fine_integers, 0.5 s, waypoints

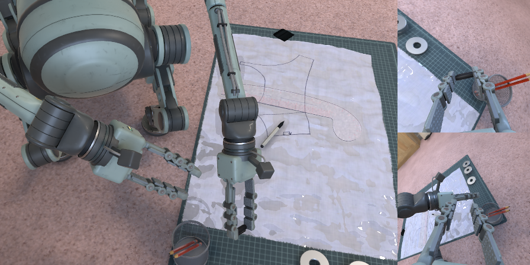R 534 108 278, 26 73 -64, 42 -68 -60, 34. L 585 215 122, 60 -14 -79, 28 -88 37, 40. Camera 860 14 850, -58 21 -79, 33 95 2
53377,10767,27793,-22887,-3873,-5291,3446,58519,21525,12177,26720,5733,8485,3996

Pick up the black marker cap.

53242,11873,26258,-22862,-3969,-5246,3446,57362,19848,19515,22427,11981,6659,88
